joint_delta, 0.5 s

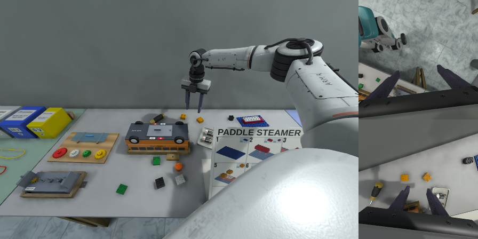R joints 104 51 -116 71 -76 79 75, 544 -403 113, 0 0 -100, -86 -52 0, 58. L joints 39 121 -18 121 -56 97 -162, 254 432 305, 0 0 -100, 0 100 0, 128. Torso joints 356. Base. Head -33 43. Camera 139 -45 530, 61 -40 -68, -55 -84 0

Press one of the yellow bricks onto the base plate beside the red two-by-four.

R480444479426530476683500 L500499498501499499500500 T501 B500500500 E500500
